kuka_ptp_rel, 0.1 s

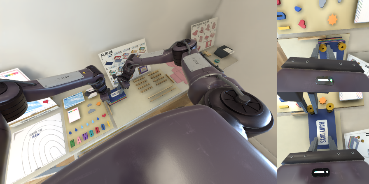R joints 79 37 -108 77 -43 19 43, 540 -112 70, 0 50 -86, 100 0 0, 34. L joints 91 1 -123 71 -59 12 62, 508 -3 76, 0 0 -100, 98 -18 0, 24. Torso joints 804. Base. Head -31 58. Camera 115 -36 700, 45 -27 -85, -51 -86 0

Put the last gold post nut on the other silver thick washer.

L: PTP_REL {A1 1.20, A2 -0.81, A3 -2.15, A4 0.40, A5 1.98, A6 1.64, A7 -10.43}
L: GRIP(0.4)
